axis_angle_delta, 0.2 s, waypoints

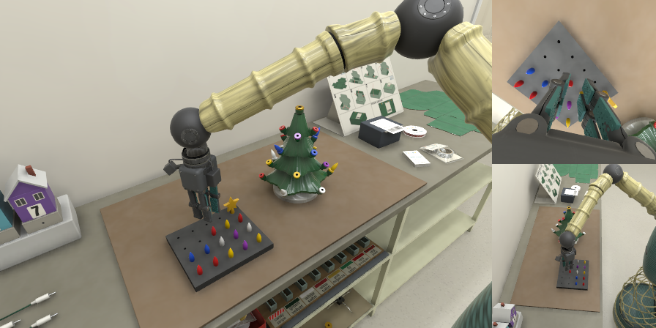R 685 225 969, 0 -2 -100, 58 -81 2, 25. Base. Camera 126 377 1466, 76 -37 -54, -47 -88 -5

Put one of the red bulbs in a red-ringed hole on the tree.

position: 0.0 0.4 -0.4; rotation: 0.96 0.29 0.03 0.6
base: 0.0 0.0 0.0
